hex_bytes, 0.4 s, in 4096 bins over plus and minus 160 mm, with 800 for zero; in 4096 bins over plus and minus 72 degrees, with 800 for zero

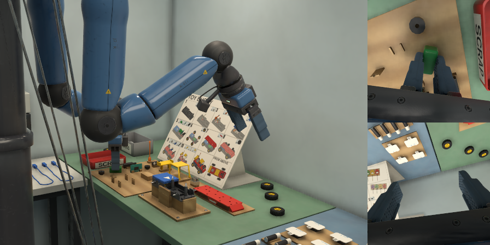R 185 300 1232, 45 86 22, -45 0 89, 94. L -239 568 1719, 0 100 0, -9 0 100, 21. Base. Camera 595, 1 23 97, 100 -2 0

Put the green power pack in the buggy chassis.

8008008008008008000007B179B6DE7FF7FF823FFB800800800
